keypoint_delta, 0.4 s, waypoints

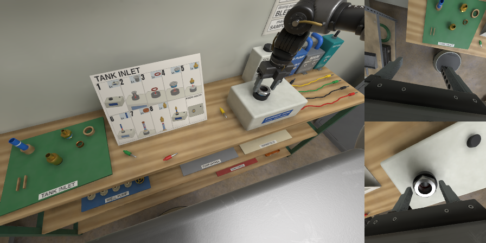R 350 485 515, 0 100 0, 99 0 16, 68. L -601 261 60, 0 100 0, 95 0 30, 110. Base. Camera 641, 0 82 57, 100 0 0

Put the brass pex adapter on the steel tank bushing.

R458441470511499488489499511 L500500500 B500500500
